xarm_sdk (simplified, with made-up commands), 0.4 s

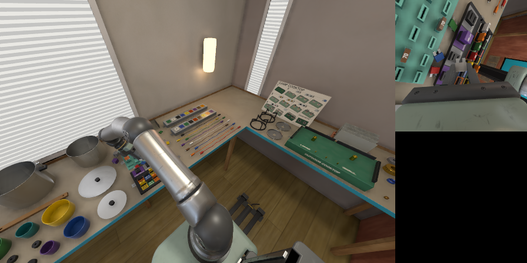R 590 54 100, -44 -39 -81, -66 -47 59, 27. Base. Camera -4 96 772, 56 -47 -68, -65 -76 0
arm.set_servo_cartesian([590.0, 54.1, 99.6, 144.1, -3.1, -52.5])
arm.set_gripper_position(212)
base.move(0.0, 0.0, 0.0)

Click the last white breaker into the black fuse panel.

arm.set_servo_cartesian([528.1, -39.4, 97.4, 149.6, 32.9, -33.7])
arm.set_gripper_position(4)
